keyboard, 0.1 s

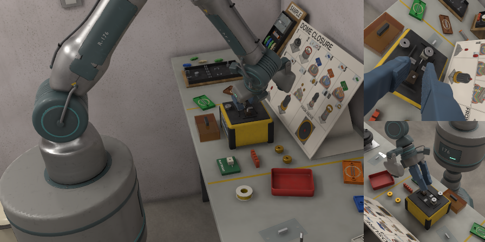R 132 661 1138, -6 74 67, 89 -26 37, 23. Camera 806, -6 53 84, 99 10 0

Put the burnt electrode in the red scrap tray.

> f1 e2
